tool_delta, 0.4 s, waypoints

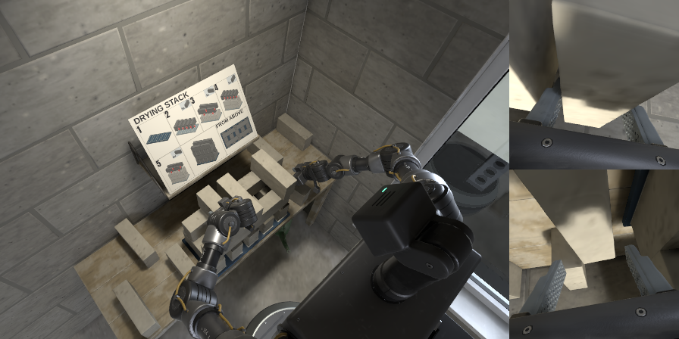R 234 1244 814, -50 78 39, -62 0 -79, 70. L -72 1074 545, -42 78 46, -73 0 -68, 60. Base. Camera 2068, 5 83 56, 100 -5 0

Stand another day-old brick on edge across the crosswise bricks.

R501500498500500500500 L503500500500499500490 B500500500
